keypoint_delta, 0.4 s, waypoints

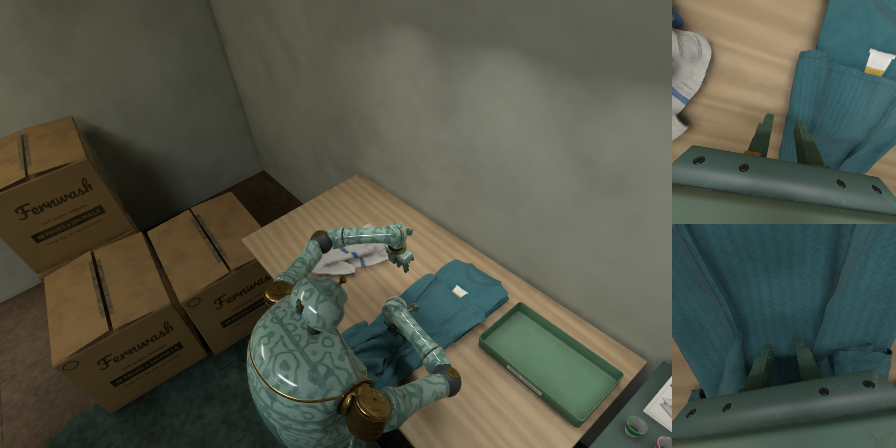R 51 1412 870, 9 99 9, 68 1 -73, 30. L 89 1274 1101, 12 99 8, 60 -1 -80, 30. Base. Camera 1428, -10 67 74, 99 14 0

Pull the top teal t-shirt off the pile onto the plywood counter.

R500501500 L513504495501499509486500495 B500500500
